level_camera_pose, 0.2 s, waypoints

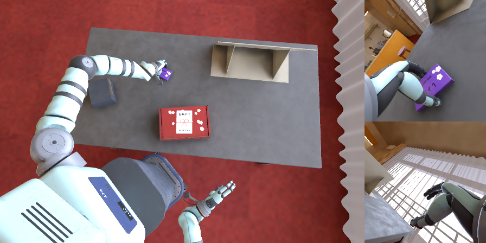R 167 935 -71, 66 50 56, 45 -86 23, 61, tips 12 2 104, 18 77 105, 4 76 105. L -129 1092 511, 0 100 0, -46 0 -89, 66, tips 13 1 104, 18 -78 105, 3 -78 105. Base. Camera 1886, -2 98 21, 100 2 0
R542734232566550556545414523061t500500500i500500500m500500500 L468773378500600500454500411066t500500500i500500500m500500500 B500500500

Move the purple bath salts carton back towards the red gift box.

R542734232566550556545414523062t500501500 L468769378500600500454500411066t500499500
